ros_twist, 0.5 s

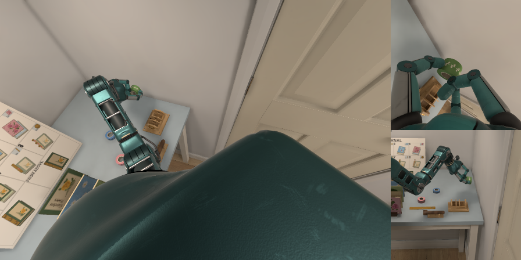R 627 -231 138, 24 -76 -61, -53 -62 57, 41, tips 0 -33 145, -19 -11 99, -28 16 152. Base. Camera 69 -49 728, 32 -33 -89, -72 -69 0

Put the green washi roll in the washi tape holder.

twist: {linear: {x: 0.000, y: 0.002, z: -0.001}, angular: {x: 0.00, y: 0.00, z: 0.00}}
gripper: {position: 0.026}
thumb: {thumb_x: 0.000, thumb_y: 0.000, thumb_z: 0.000}
index: {index_x: 0.000, index_y: 0.000, index_z: 0.000}
middle: {middle_x: 0.000, middle_y: 0.000, middle_z: 0.000}
cmd_vel: {linear: {x: -0.093, y: 0.004}, angular: {z: -0.171}}
